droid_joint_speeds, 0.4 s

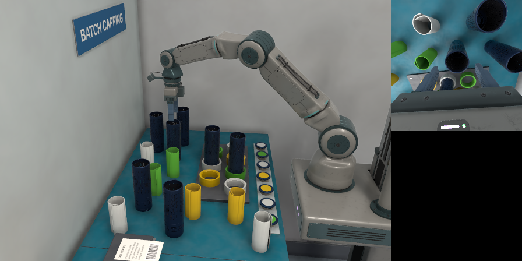R joints 8 42 -20 69 14 72 -29, 641 -210 214, -1 0 -100, 0 -100 0, 76. Torso joints 488. Base. Camera 369 1061 756, 13 -89 -43, -99 -14 0

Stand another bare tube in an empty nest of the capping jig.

[0.01, 0.03, 0.00, -0.03, 0.00, 0.00, 0.00, 0.31, 0.000, 0.000, 0.000, 0.000]
